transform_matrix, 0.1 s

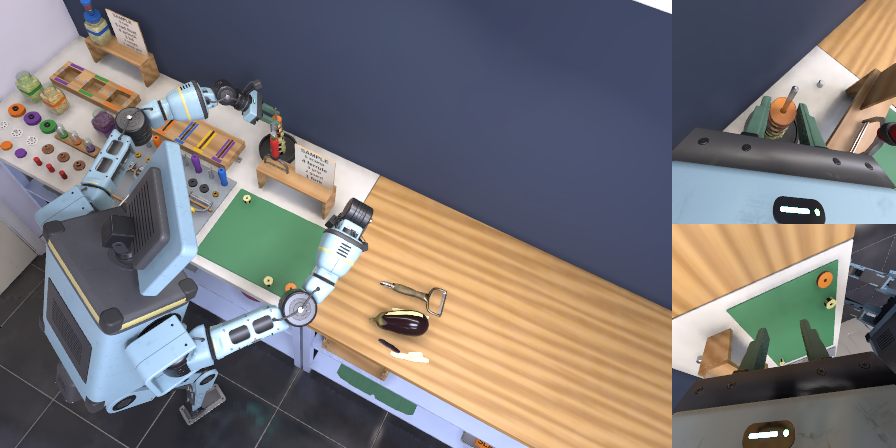R 610 -204 180, -26 26 -93, -94 -30 17, 44. L 771 288 194, 63 -46 -63, -59 -81 0, 36. Base. Camera 100 -737 1612, 35 34 -87, 77 -64 5
right matrix: 0.231 -0.939 -0.256 0.610 -0.918 -0.298 0.263 -0.204 -0.324 0.175 -0.930 0.180; gripper: 0.044
left matrix: 0.507 -0.589 0.629 0.771 -0.367 -0.808 -0.461 0.288 0.780 0.003 -0.626 0.194; gripper: 0.036
base: 0.000 0.000 0.000

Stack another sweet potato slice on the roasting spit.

right matrix: 0.230 -0.938 -0.257 0.611 -0.918 -0.297 0.263 -0.204 -0.323 0.176 -0.930 0.180
left matrix: 0.524 -0.589 0.616 0.771 -0.378 -0.808 -0.451 0.288 0.763 0.004 -0.646 0.195; gripper: 0.046
